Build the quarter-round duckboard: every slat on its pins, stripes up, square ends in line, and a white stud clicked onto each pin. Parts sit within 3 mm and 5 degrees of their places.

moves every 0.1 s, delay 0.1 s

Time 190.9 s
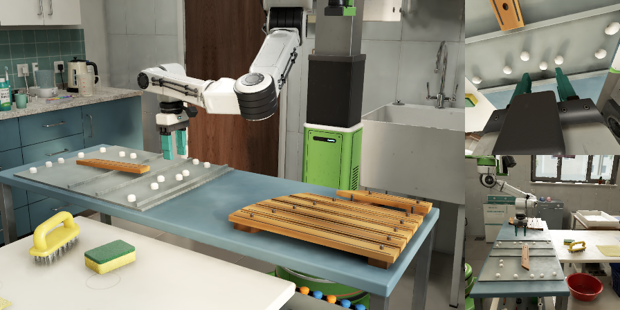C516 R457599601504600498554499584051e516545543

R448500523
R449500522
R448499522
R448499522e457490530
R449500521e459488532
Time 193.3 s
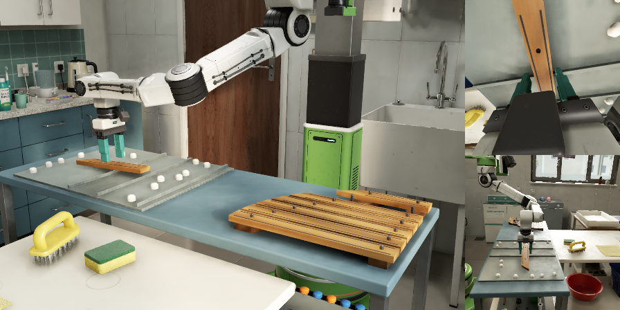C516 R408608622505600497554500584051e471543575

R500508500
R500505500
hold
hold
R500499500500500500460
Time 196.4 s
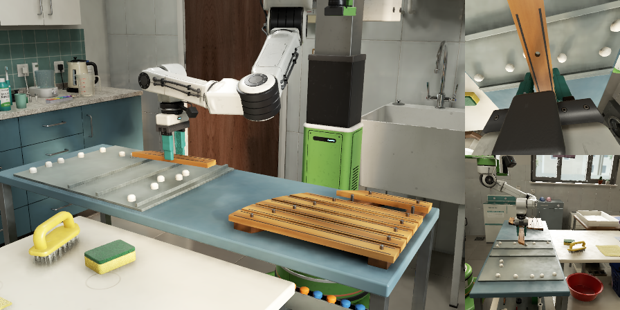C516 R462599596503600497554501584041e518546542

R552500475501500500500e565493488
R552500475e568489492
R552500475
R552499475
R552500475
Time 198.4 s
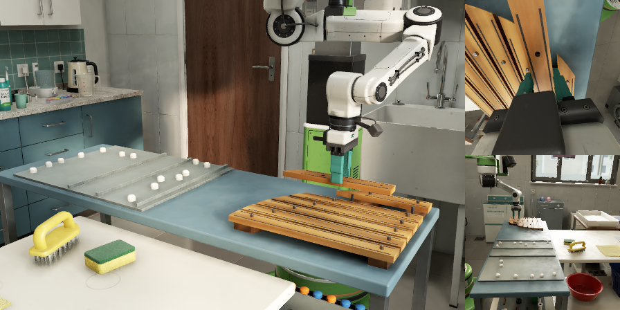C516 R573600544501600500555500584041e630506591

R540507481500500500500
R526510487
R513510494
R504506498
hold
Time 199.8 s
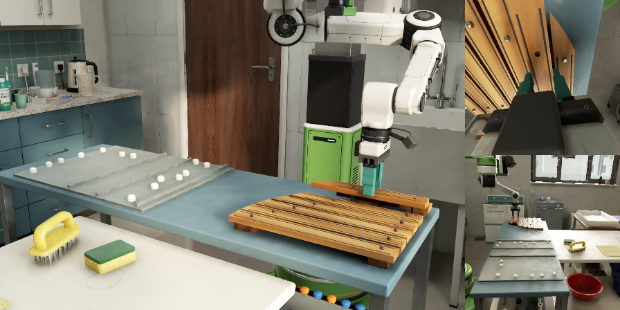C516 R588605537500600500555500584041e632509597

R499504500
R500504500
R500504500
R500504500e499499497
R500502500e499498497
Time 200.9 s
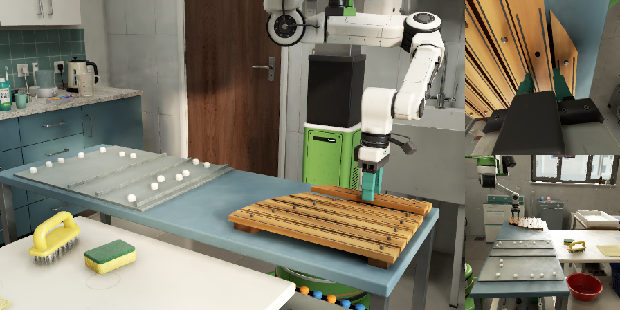C516 R588608537500600500555500584041e631510596

R500505500
hold
hold
hold
R499500501500500500510
hold
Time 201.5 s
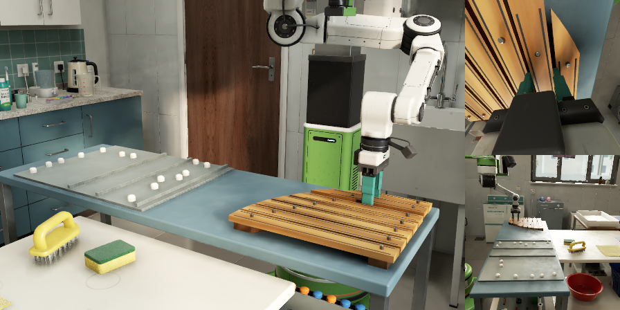C516 R588610537500600500555500584041e631512596

R500499500
R500499500
hold
hold
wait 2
R500492500
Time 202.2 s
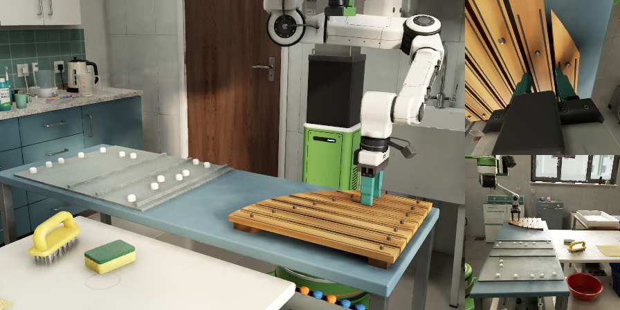C516 R588610537500600500555500584051e631512596

R497485501500500500482
R483480502
R467481503
R453488505
R446496507
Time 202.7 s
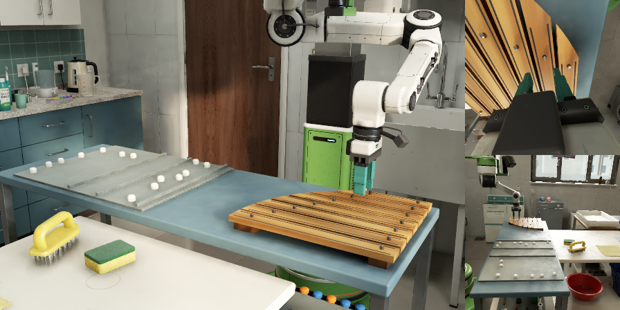C516 R581603538500600500555500584040e631508593

R443500508e483507462
R443500507
R443500507
R443500507
R443499507e468525462
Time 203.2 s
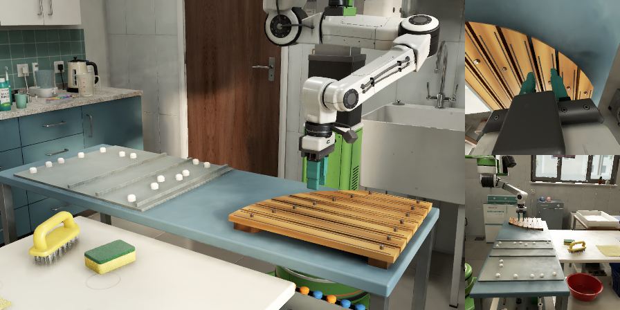C516 R552602541500600500555500584033e621513574

R443499507e464532465
R443500507e460529465
R443500507
R443499507
R443499507
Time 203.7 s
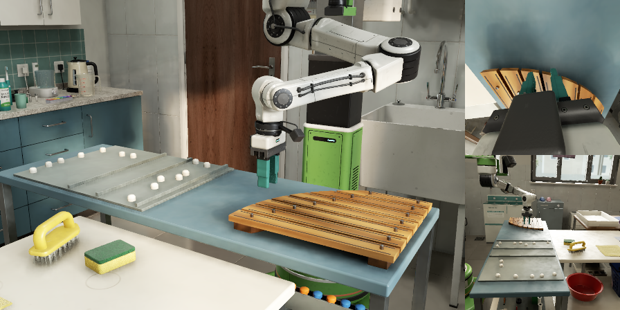C516 R521602545500600500555500584033e601526554

R443500507
R443500507
R443500507e442507478
R443500507
R443499507
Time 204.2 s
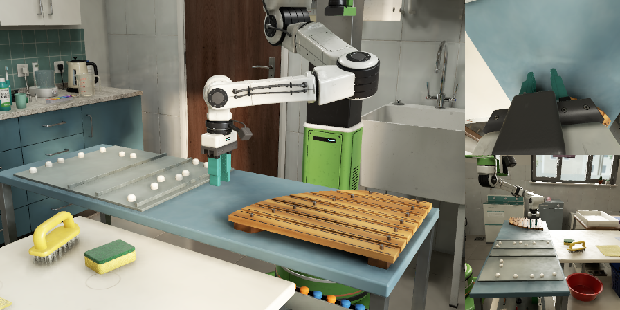C516 R491602548500600500555500584033e572533539

R443499507
R444500507
R443500507
R443499507e443499502
R444500507e444497505
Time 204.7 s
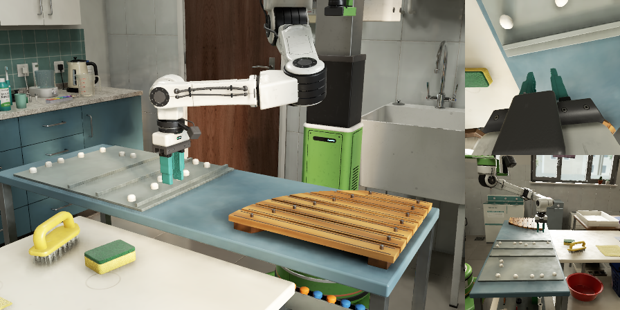C516 R460602551500600500555500584033e541536535

R449504506e450500509
R457509505e459503511
R473511503
R487511500
R496507499
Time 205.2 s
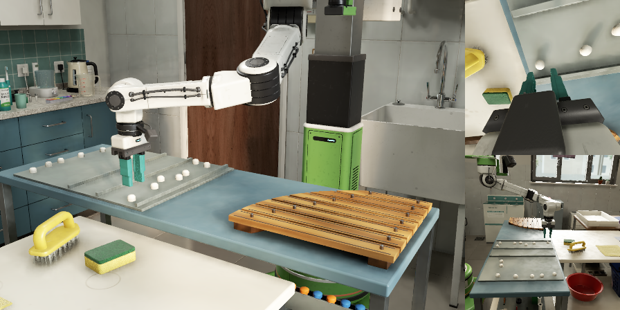C516 R436605555501600500555499584033e517536539

hold
hold
hold
hold
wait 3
R500504500
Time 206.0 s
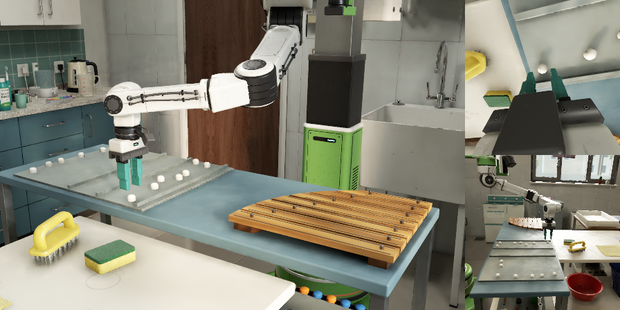C516 R435607554500600500555500584033e516537539

R499510500
R500515500
R500517500
R500515500
R500512500
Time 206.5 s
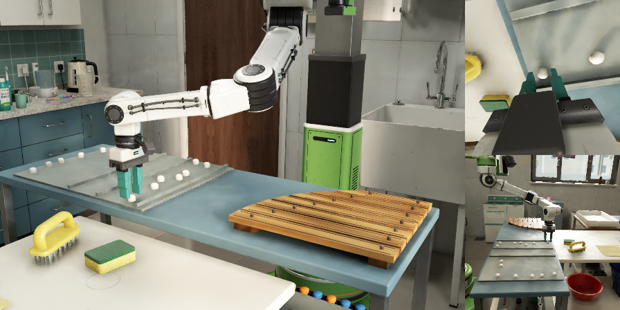C516 R435614554500600500555500584033e516540541

hold
R500501500
hold
R500500500500500500467
hold
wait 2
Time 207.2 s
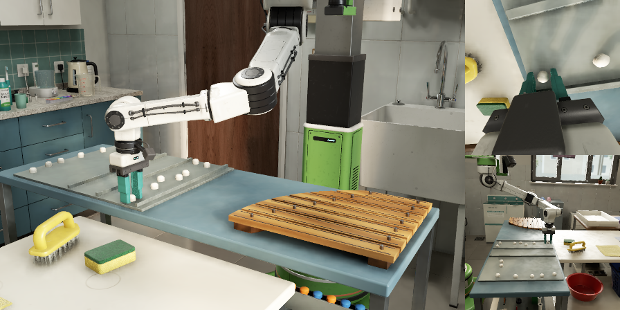C516 R435616554500600500555500584033e515542541

hold
hold
hold
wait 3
R500492500
R500483500
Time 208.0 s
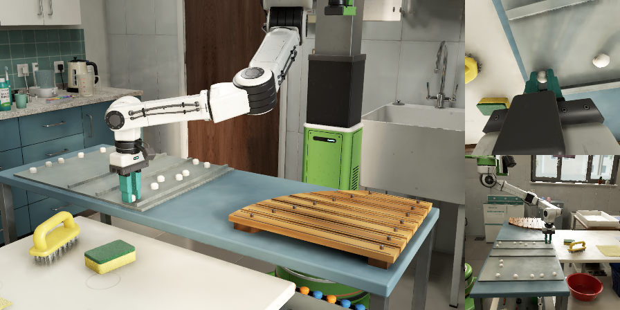C516 R435616554500600500555500584021e515542541

R502470499e503483492
R507462496e508479489
R521465487e522482487
R535476479e537489487
R544488474e545494489
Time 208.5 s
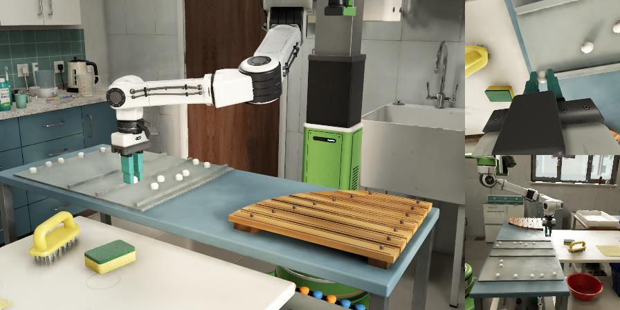C516 R439601552500600500555501584021e520534537

R546496473e548496492
R547500472e548497495
R547500472e548497498
R547500472e547497501
R547500472e546496503
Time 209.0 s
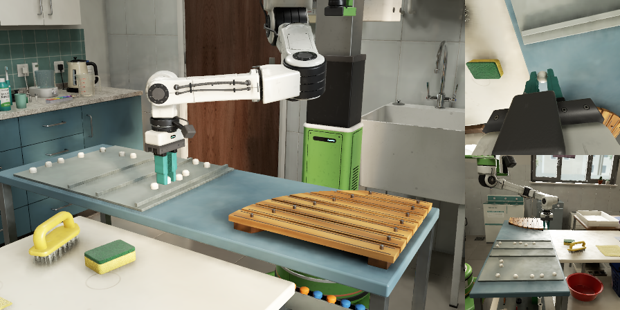C516 R463599537499600500555500584021e546532533

R547500472e544495505
R547500471
R547499471
R547500472
R547500472e535494511
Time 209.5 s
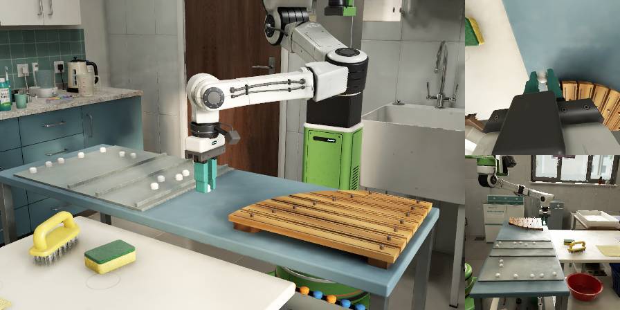C516 R489599522500600500555500584021e569530537

R547500472e533493512
R548499472e531494513
R547499471e528495513
R547500471e526495513
R547500472e522496512
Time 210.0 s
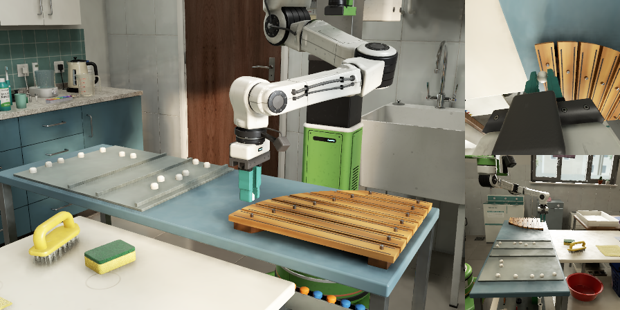C516 R514598507500600500555500584021e587527544

R547500472e519496511
R547499472e516497510
R547500472e514497509
R547500472e511497507
R547500471e508497505
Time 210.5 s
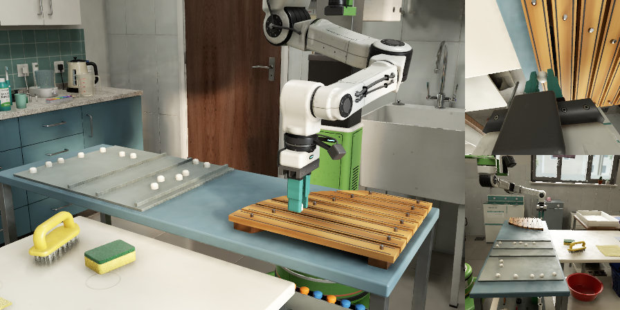C516 R539599493500600500555500584021e597525550

R547499471e505499504
R547499472e502499501
R546500473e499498499
R542502475e496499497
R536505478
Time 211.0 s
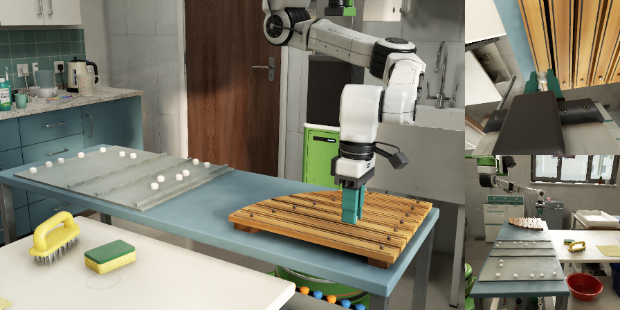C516 R564599478500600501555500584021e599524551

R523507486
R512508492
R504505497
hold
hold
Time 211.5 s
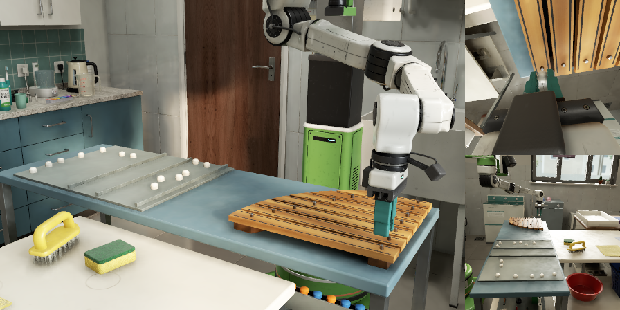C516 R576602471500600500555500584021e596526549

hold
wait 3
R500504500
R500508500
R500511500
R500512500
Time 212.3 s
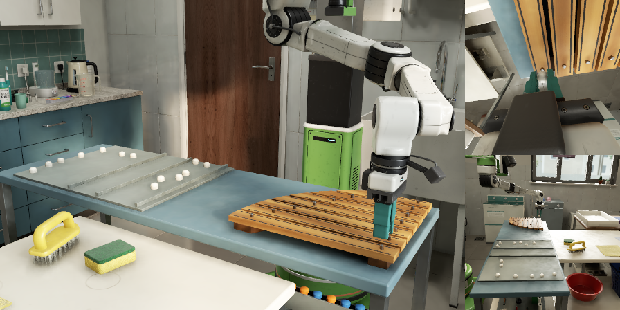C516 R576604471500600500555500584021e595527549

R500510500
R500508500
R500506500
R500505500
hold
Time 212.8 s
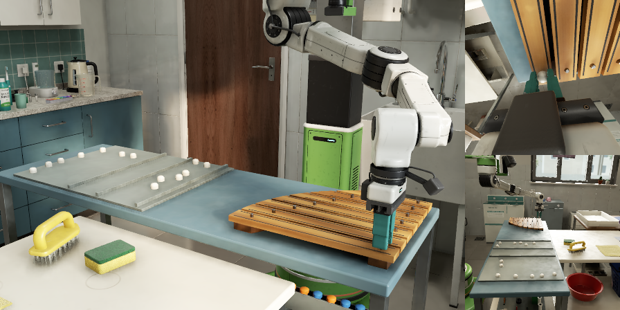C516 R576609471500600500555500584021e594530549

hold
hold
R500503500
R500507500
R500508500
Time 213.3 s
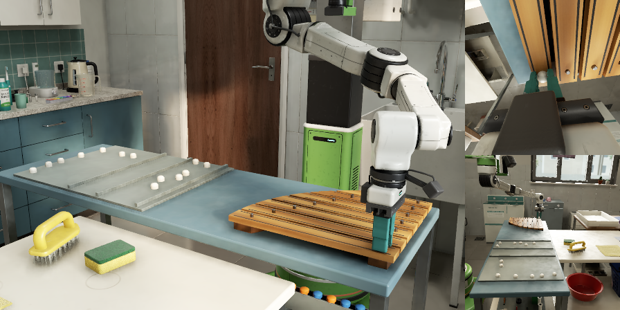C516 R576610471500600500555500584021e593531549

R500508500
hold
hold
R500505500
R500502500
R500500500
R500498500
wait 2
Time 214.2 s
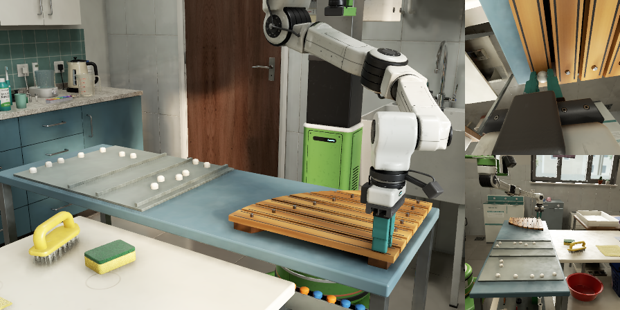C516 R576610471500600500555500584021e593531549

R500498500500500500512
hold
hold
hold
hold
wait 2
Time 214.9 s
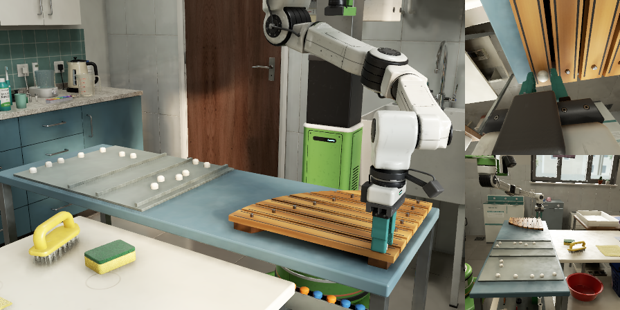C516 R576610471500600500555500584033e593531549

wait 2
R499492501
R497484503
R486481512e513487505
R472485523
R462491532
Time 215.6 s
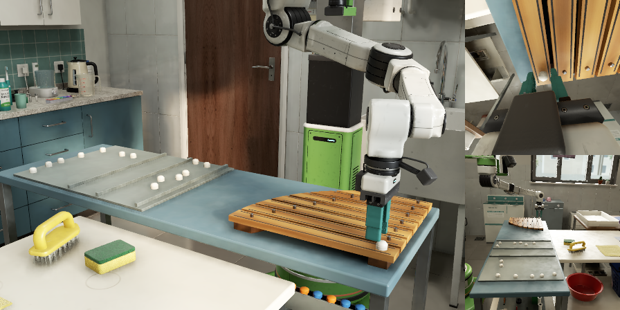C516 R571604474500600500555500584033e597528550

R458497536
R456500538e507500506
R455500538e504498503
R455499538
R455500538
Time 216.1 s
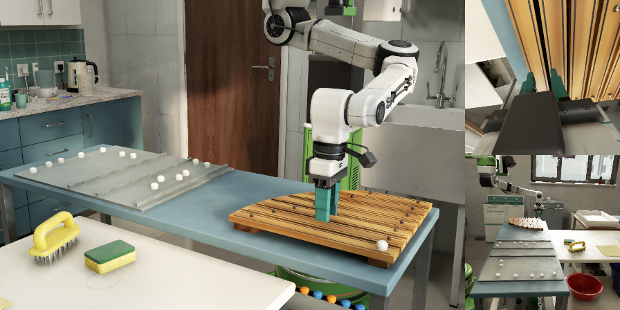C516 R549602493500600500555500584033e602526554

R455500538
R456500538e490504493
R456500538e487503491
R456500537e483505489
R456500537e480507488
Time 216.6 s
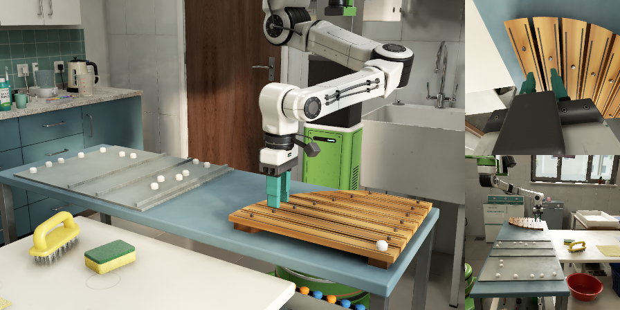C516 R525602513500600500555500584033e598529552

R456499538e475508486
R456499538e472507485
R456500538
R456500537
R456500537
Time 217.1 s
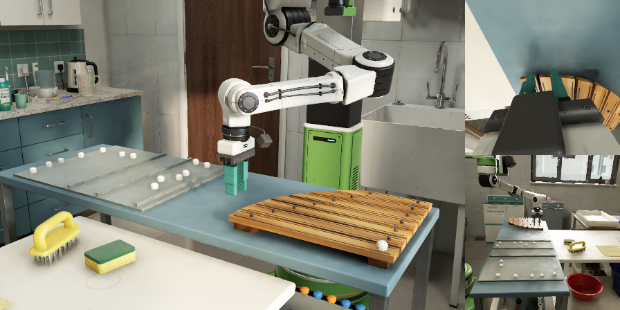C516 R502602533500600500555500584033e585532544

R456499538
R456499537
R456500538e451509490
R456500537e449507492
R456499537
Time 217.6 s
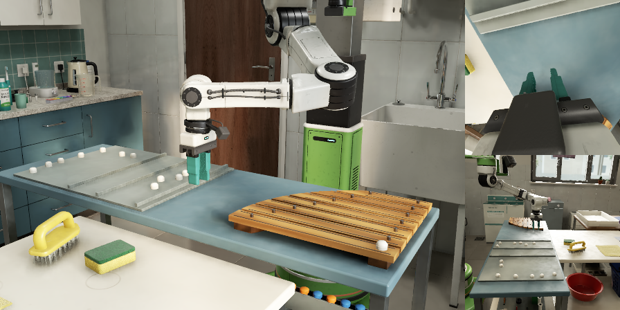C516 R478602552500600500555500584033e562538538

R456499537
R457500538
R457501537
R461505533e450505509
R467509528
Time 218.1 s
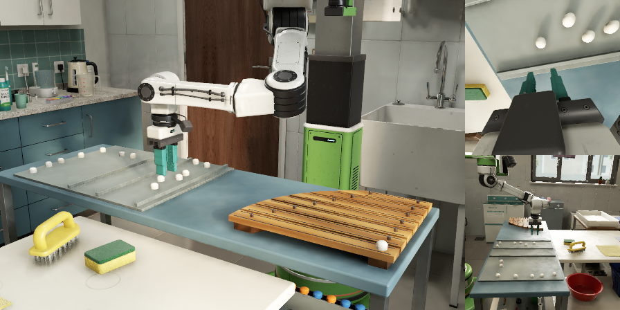C516 R455603572500600500555500584033e533543538

R479511519
R489510510
R496506503
hold
hold
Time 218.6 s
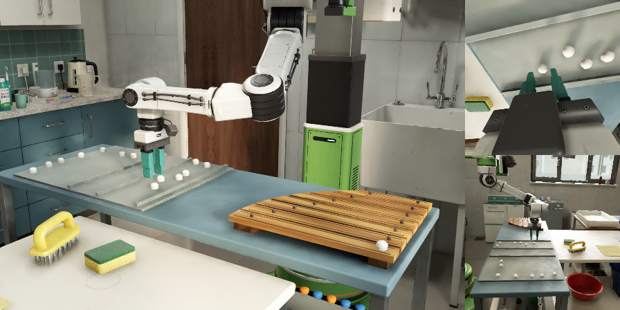C516 R446607578500600500555500584033e521546542

hold
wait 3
R500505500
R500510500
R500515500
R500516500
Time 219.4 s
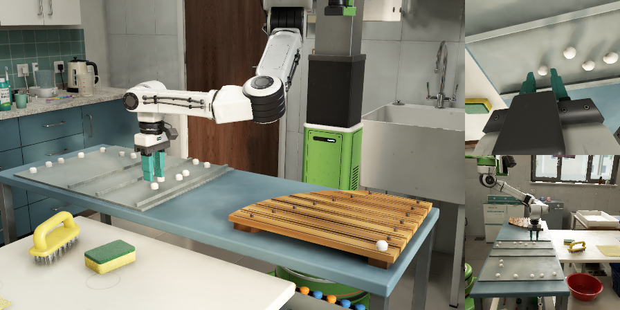C516 R447610578500600500555500584033e521547542

R500515500
R501512501
R500507501
hold
hold
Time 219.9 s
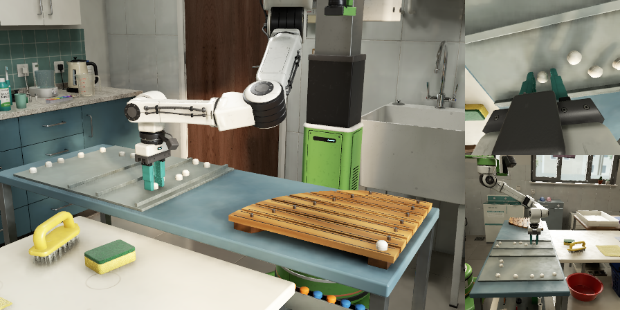C516 R447616579500600500555500584033e521550544

R500499500500500500467
hold
hold
hold
hold
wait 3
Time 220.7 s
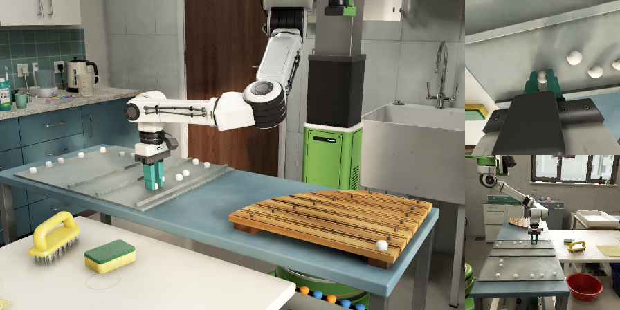C516 R446616578500600500555500584021e521550544

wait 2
R500492500
R501483500
R503469498e500484491
R507461495e504479488
R520465485
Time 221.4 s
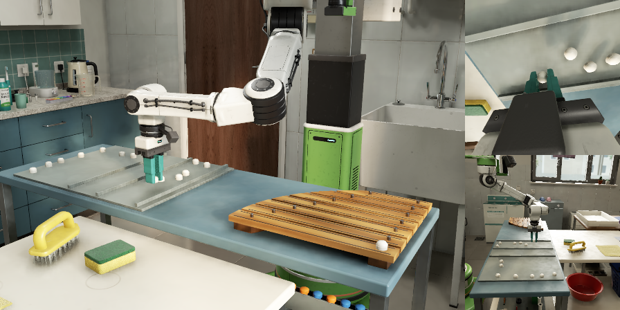C516 R447609578500600500555500584021e521547542

R534477476
R542489469
R545497468
R546500467e555492497
R546500467e555490500
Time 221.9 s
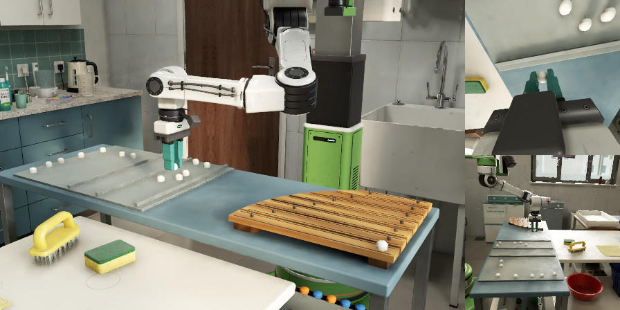C516 R464598566499600500555500584021e542541537

R545500467e554489503
R545500467
R545500468
R545499468
R545499467
